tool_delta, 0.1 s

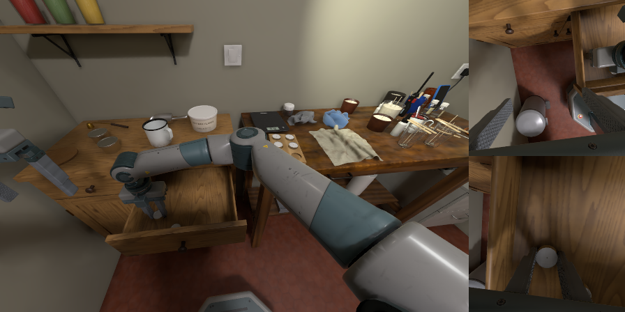R -294 572 305, 0 100 -1, 99 1 12, 37. L -477 324 228, 0 100 0, 99 0 12, 128. Base. Head -7 41. Camera 590, 0 66 75, 100 0 0

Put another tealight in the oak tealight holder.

R500500491500500500498 L500500500 B500500500
